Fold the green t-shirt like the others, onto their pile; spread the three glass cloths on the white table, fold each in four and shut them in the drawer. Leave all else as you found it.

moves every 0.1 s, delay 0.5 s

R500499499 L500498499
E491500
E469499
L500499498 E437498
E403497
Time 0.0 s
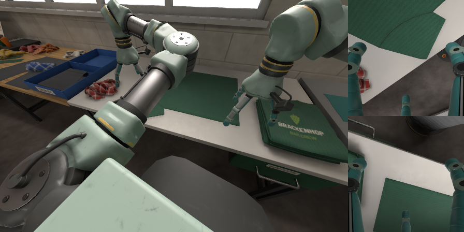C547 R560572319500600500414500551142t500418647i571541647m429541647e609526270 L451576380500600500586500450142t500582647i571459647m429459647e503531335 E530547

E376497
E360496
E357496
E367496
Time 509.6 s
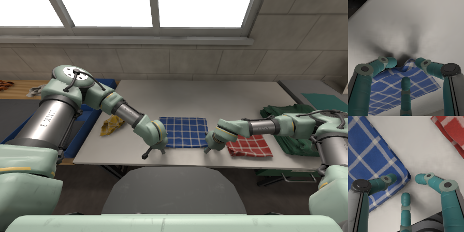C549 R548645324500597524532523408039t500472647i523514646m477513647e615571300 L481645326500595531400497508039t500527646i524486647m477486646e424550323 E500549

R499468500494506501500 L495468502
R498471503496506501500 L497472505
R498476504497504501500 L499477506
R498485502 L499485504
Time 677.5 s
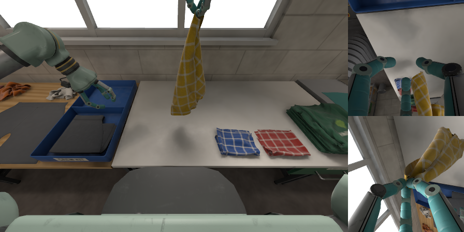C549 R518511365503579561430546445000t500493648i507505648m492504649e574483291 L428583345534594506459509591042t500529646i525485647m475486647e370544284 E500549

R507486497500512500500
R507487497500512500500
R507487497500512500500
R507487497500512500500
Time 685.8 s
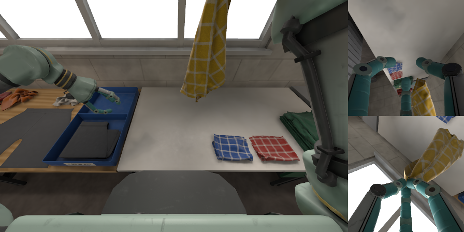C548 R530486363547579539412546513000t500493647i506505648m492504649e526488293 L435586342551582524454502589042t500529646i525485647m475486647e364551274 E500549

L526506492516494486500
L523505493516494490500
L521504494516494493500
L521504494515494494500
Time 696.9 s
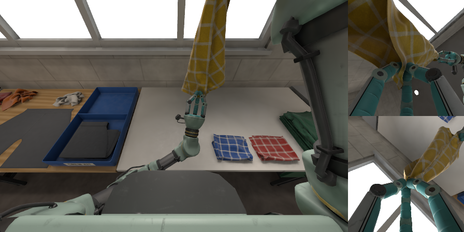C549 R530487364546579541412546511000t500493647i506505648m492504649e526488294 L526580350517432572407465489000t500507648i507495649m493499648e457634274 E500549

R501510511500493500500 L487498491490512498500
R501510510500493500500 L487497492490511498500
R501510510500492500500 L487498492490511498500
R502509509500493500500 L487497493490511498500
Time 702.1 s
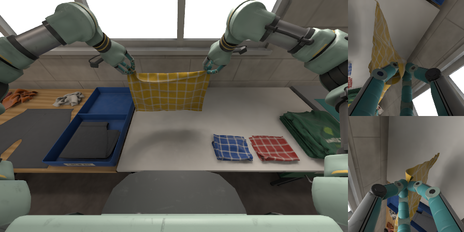C549 R541567382488585552466546418000t500495646i502509648m492499648e602532309 L448567382524583551420487558000t500506647i507495649m494499648e387535302 E500549

hold
R499499499
hold
hold
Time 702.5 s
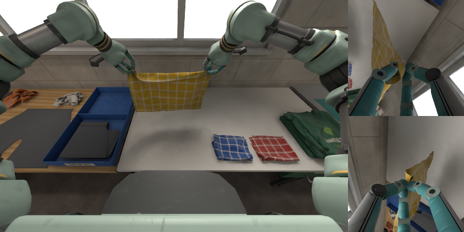C549 R541567382488585552466545418000t500495646i502509647m492499648e603532309 L449567383523583550420487558000t500506647i507495649m494499648e388535303 E500549

hold
hold
L501498498
hold
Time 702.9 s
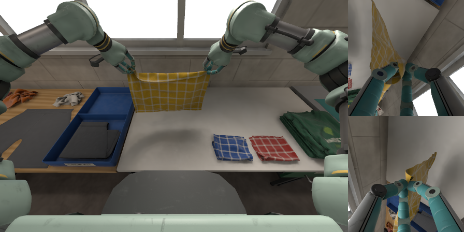C549 R541567382488585552466545418000t500495646i502509648m492499648e603532309 L449567383523583550420487558000t500506647i507495649m494499648e388535303 E500549

hold
hold
hold
hold
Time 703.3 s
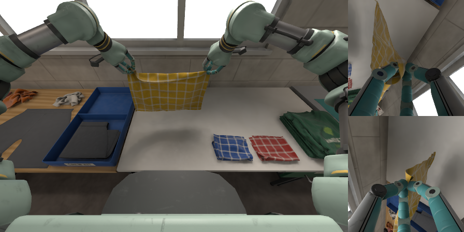C549 R541568382488585552466545418000t500495646i502509648m492499648e603532309 L449567383523583550420487558000t500506647i507495649m494499648e388535303 E500549

hold
hold
hold
hold
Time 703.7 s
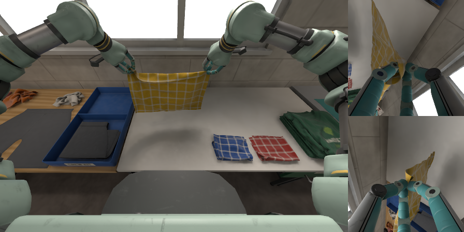C549 R541568382488585552466545418000t500495646i502509648m492499648e603532309 L449567382523583550420487558000t500506647i507495649m494499648e388535303 E500549

hold
hold
hold
hold
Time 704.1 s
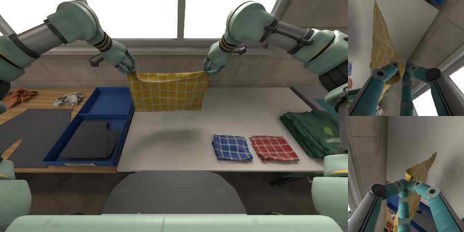C549 R541568382488585552466545418000t500495646i502509648m492499648e603532309 L449567382523583550420487558000t500506647i507495649m494499648e388535303 E500549

hold
hold
hold
hold
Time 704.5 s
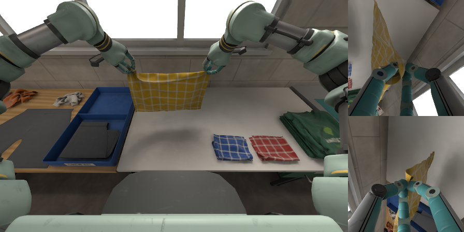C549 R541568382488585552466545418000t500495646i502509648m492499648e603532309 L449567382523583550420487558000t500506647i507495649m494499648e388535303 E500549

hold
hold
hold
hold
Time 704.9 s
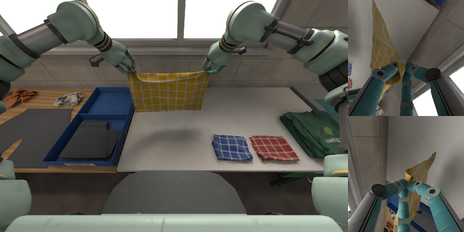C549 R541568382488585552466545418000t500495646i502509648m492499648e603532309 L449567382523583550420487558000t500506647i507495649m494499648e388535303 E500549

R501501503 L499502502500500499500
R502505508501500500500 L499506507500500498500
R503511514 L498511515500501496500
R504515520502500500500 L498515520501501495500
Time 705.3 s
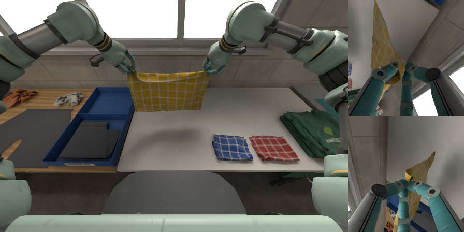C549 R541568382488585552466545418000t500495646i502509648m492499648e603532309 L449567382523583550420487558000t500506647i507495649m494499648e388535303 E500549

R504518523502500500500 L497518524501501494500
R504520524502500500500 L498520524501501494500e509518510
R503521523502500500500 L498521523501502493500
R503521522503500500500 L498521522501502494500
R503522521 L498522522501502494500
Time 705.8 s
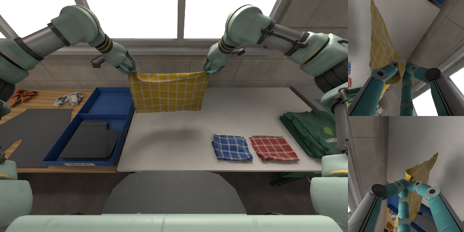C549 R542570385488585552466546418000t500495646i502509647m492498648e602534310 L448569386526583550420489559000t500506647i507495649m494499648e388537304 E500549

R502522521503500501500 L498522522500501495500
R502523520503500501500 L499523521500501495500
R502524519 L499523520500501496500
R501520516 L500521516500501497500
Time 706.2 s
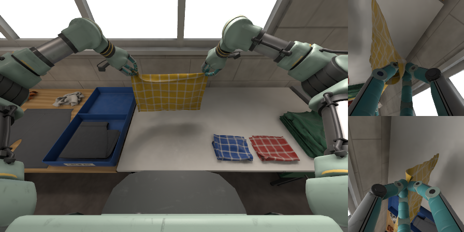C549 R543577393488584553466547419000t500495646i502509647m492498648e600539312 L448576394533580550420495560000t500506647i507495649m494499648e390542306 E500549

R501516511502500500500 L499517511500500497500
R500509506 L499509506501500498500
hold
L500500499
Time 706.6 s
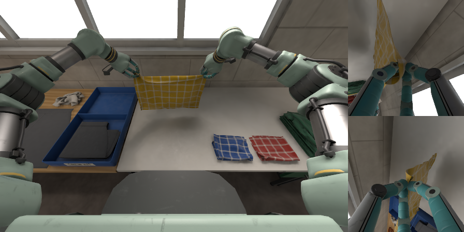C549 R543584401488582556466549420000t500495646i502509647m492498648e597545315 L447583401538578549421500562000t500506647i507495649m494498648e393549309 E500549

R501499498
hold
hold
hold
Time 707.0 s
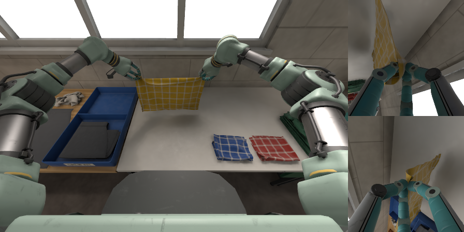C549 R543590405488581557466550421000t500495646i502509647m492498648e595550316 L447589405541577549422502562000t500506647i507495649m494498648e396554311 E500549

hold
hold
hold
hold
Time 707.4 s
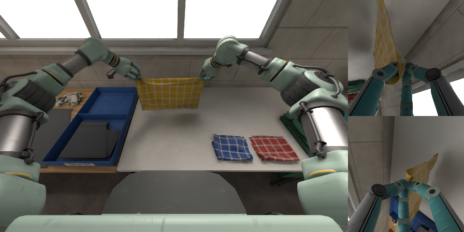C549 R543590405488581557466551421000t500495646i502509647m492498648e595550316 L447589406541577549422502562000t500506647i507495649m494498648e396554311 E500549

hold
hold
hold
hold
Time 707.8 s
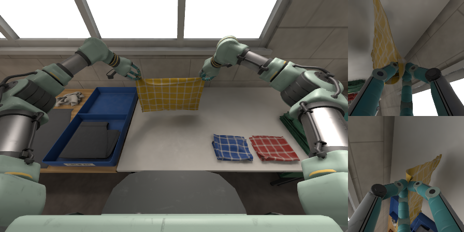C549 R543590405488581557466551421000t500495646i502509647m492498648e595550316 L447589405541577549422502562000t500506647i507495649m494498648e396554311 E500549

hold
hold
hold
hold
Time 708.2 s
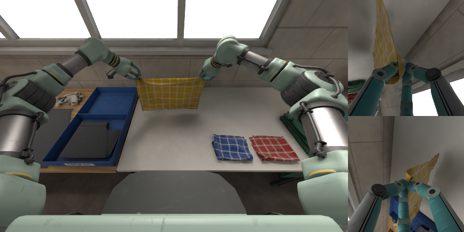C549 R543590405488581557466551421000t500495646i502509647m492498648e595550316 L447589406541577549422502562000t500506647i507495649m494498648e396554311 E500549

hold
hold
R500504497 L500504496
R501511494 L500510494
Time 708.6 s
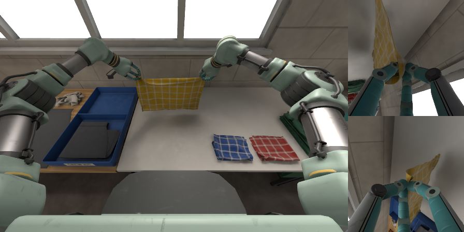C549 R543590405488581557466551421000t500495646i502509647m492498648e595550316 L447589406541577549422502562000t500506647i507495649m494498648e396554311 E500549

R501521490 L500520490
R501527487 L500527487
R501530482499500500500e507515496 L500530481499500501500
R501529477497500500500e509512495 L500530477498500501500
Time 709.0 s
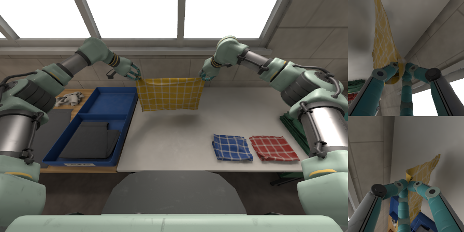C549 R543590405488581557466551421000t500495646i502509647m492498648e595550316 L447590405541577550422502562000t500506647i507495649m494498648e396554311 E500549

R501527473497500501500 L500527473e487510490
R501527471496500501500 L500527471497501501500e488511490
R500524470 L500523470
R500524469497499500500 L500523469
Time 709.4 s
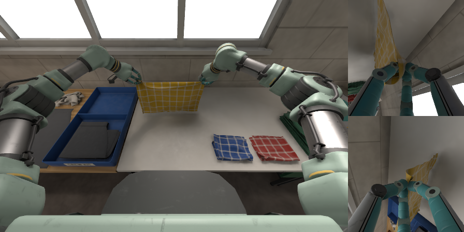C549 R544597402488581557466551421000t500495646i502509647m492498648e597553315 L447596403541577550422502562000t500506647i507495649m494498648e394557309 E500549

R500525468497499500500 L501525468498500501500
R501523469497499500500 L501524468
R501523469497500500500 L501523468498500501500
R501523469497500500500 L500523468
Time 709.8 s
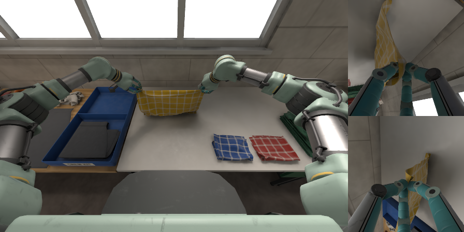C549 R544606395487583555465548419000t500495646i502509647m492498648e601556312 L447605395540578548422502562000t500506647i507495649m494498648e389561305 E500549

R500523468497500500500 L500522468498501501500
R500523468497500500500 L500523468
R500522468497500500500 L501523468497501500500
R500523468496499500500 L501523468
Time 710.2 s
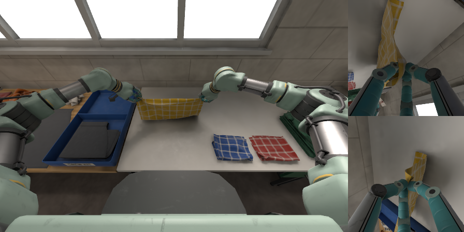C549 R544614385487584552466545418000t500495646i502509647m492498648e606560309 L447614385539580546422503562000t500506647i507495649m494498648e384564300 E500549

R501523469495499500500 L500523469497500500500
R501523469495499500500 L500523469497500501500
R500523469495500500500 L500523468496501501500
R500522468495500500500 L501522468
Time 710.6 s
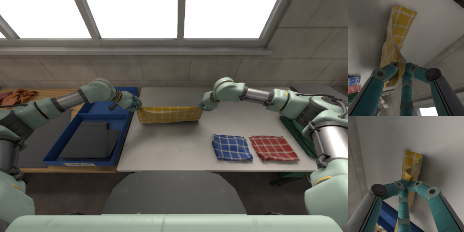C549 R544622375487586549466543416000t500495646i502509647m492498648e609564306 L447622375539581545422503563000t500506647i507495649m494498648e379567295 E500549

R500522468495500500500 L501522468497501500500
R501522468495500500500 L500522468497501500500
R500522468494500500500 L500522467496501500500
R500521467494499499500 L500521467496501500500
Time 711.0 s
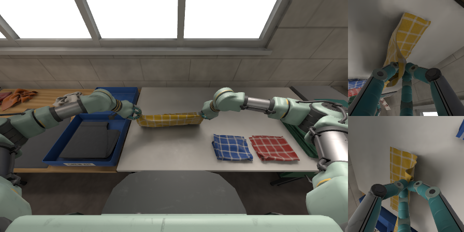C549 R544630365487588545467539414000t500495646i502510647m492498648e612567304 L447630366539582542422505563000t500506647i507495649m494498648e376571290 E500549

R501520467494499499500 L501520466496501501500
R501519466494499500500 L501519466496500501500
R501518466494500500500 L500518466496500501500
R500518465494500501500 L500518465495501501500
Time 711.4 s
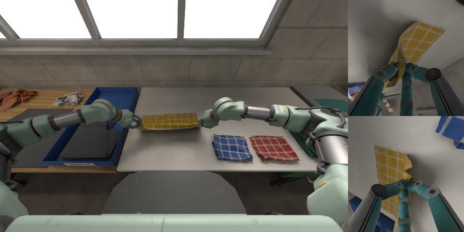C549 R544638355487591540467534412000t500495646i502510647m492498648e614571301 L447637356539584538423507564000t500506647i507495649m494498648e374573286 E500549

R500518465494500501500 L500518465495501501500
R500517466494499500500 L501517466495501501500
R500513471494499500500 L501513470495501501500
R501509476495499500500 L501509476
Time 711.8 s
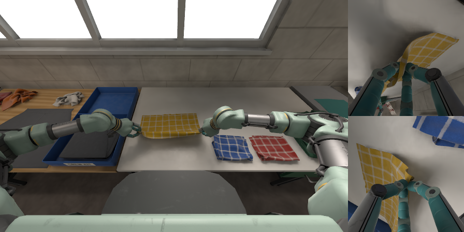C549 R544645345487593534467528410000t500495646i502510647m492498648e615574299 L447644345539585534423509564000t500506647i507495649m494498648e371576282 E500549

R501505484 L500505484
hold
L500500496499500500500
hold
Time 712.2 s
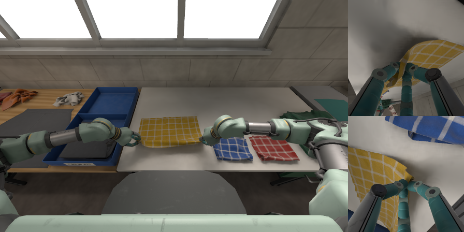C548 R544651334486595527468522408000t500495646i502510647m492498648e617577297 L447651334538588529424512564000t500506647i507495649m494498648e370578278 E500549

R500499499
hold
hold
L501498499
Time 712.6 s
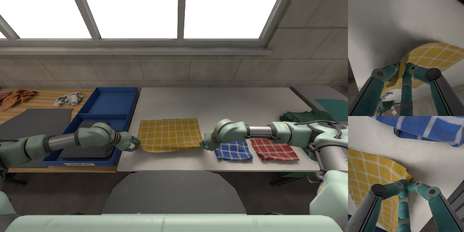C548 R544653329486596524468519407000t500495646i502510647m491498648e617579295 L447653329538588527424513564000t500506647i507495649m494498648e369579276 E500549

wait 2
R500500497 L501499498500500501500
R500501494 L501501496500500503500
R500503490499500499500 L501503493500500505500
R501505486 L501505490500499506500
R500506484499501498500 L501506488500499508500
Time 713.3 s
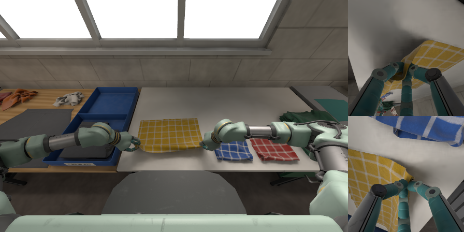C548 R544653329486596524468518407000t500495646i502510647m491498648e617579295 L447653329538589526424514564000t500506647i507495649m494498648e369579276 E500549

R500507484 L501507488499499508500
R500507486499500498500 L502507489499499509500
R500508487499500498500 L502508492499499509500
R500510489498500498500 L502509493499499510500e512505516
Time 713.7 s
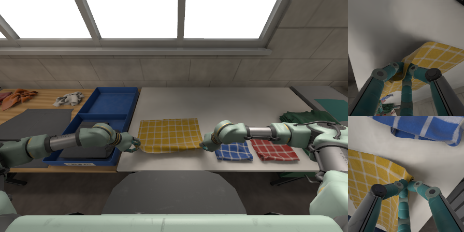C548 R544654327487596523468518407000t500495646i502510647m491498648e617579295 L447654328535590526424511564000t500506647i507495649m494498648e369579277 E500549

R500511490498500498500 L501510494498499510500
R500512493498500498500 L501511495497499509500
R500512494499500498500 L501511496497499509500
R500511495499500498500 L502510497497499508500
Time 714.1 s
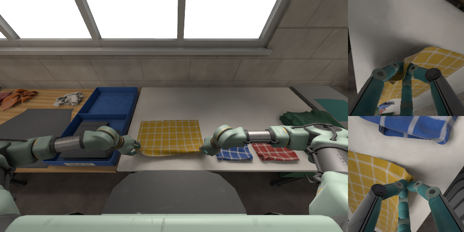C548 R544657323488597523468518407000t500495646i502510647m491498648e617581295 L447656325527593526422505563000t500506647i507495649m494498648e371581278 E500549

R500508496499500498500 L501508498498499507500
R500505497 L501505499
L500502499
hold
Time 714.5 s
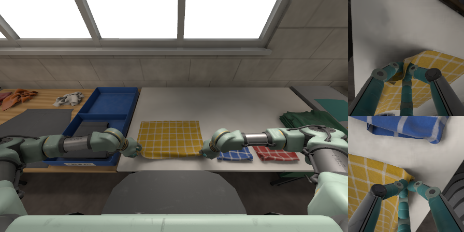C548 R544661320491597520468517407000t500495646i502510647m491498648e616583295 L447660323517596524421498562000t500506647i507495649m494498648e374583283 E500549

hold
R501499499t500525482i470474469m536484469 L500499498m535518468
Rt500516488i479480479m526489479 L499499497t500482487i473517477m526513478
R502499498t500495497i501492493m504502493 L498499496t500503496i496504492m503500493
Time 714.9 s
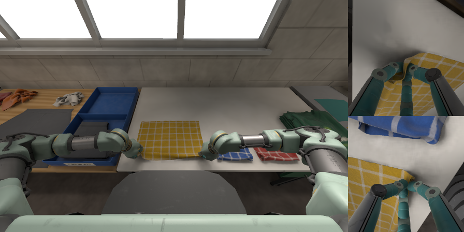C548 R544664319492598519469516406000t500495646i502510647m491498648e614585295 L447663323510597522421494561000t500506647i507495649m494498648e378585287 E500549

Rt500481500i520503499m486512499 L498499496t500517499i514493497m485489498
R502499497t500477501i525506500m484517500 L498499495t500522500i518490498m481486499
Rt500478502i525508502m482519502 Lt500521502i520489501m480486502
R502499497t500491501i511505501m491509501 L498499496t500510501i510494501m490494501
Rt500499500i502502500m497502500 L498499496t500502501i503499501m497498501
Rt500502500i498500500m501499500 L498499495t500499500
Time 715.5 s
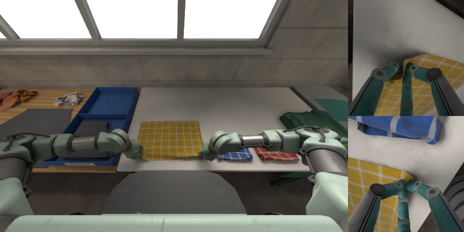C548 R544664319493598519469516406001t500494645i502509646m490498646e614586295 L447663322510597522421494561000t500507646i508495648m493499647e378585287 E500549

R501499498 Li499501500
R501499497 L498499496
L498499496
R502499497 L498499496
